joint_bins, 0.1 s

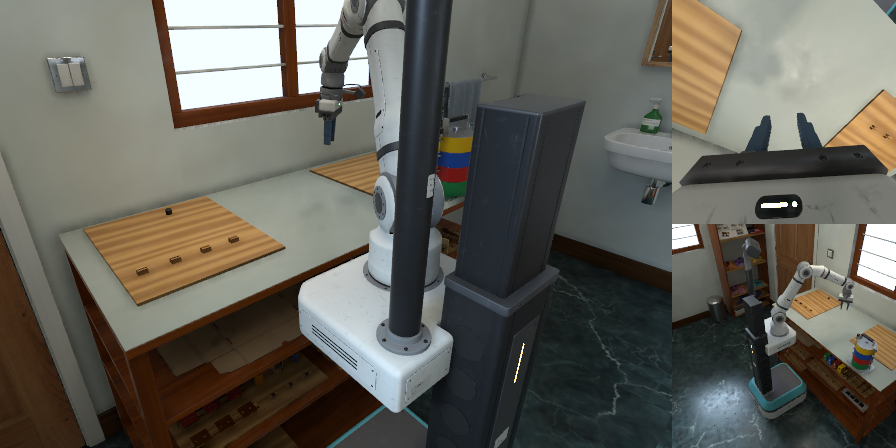R joints 25 24 94 4 60 -64, 565 -215 220, 6 5 -100, -60 80 0, 37. Torso joints 484. Base. Camera -424 579 541, 69 -57 -43, -64 -77 -1

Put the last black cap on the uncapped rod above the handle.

119 131 127 128 123 142 86 128 128 128 128
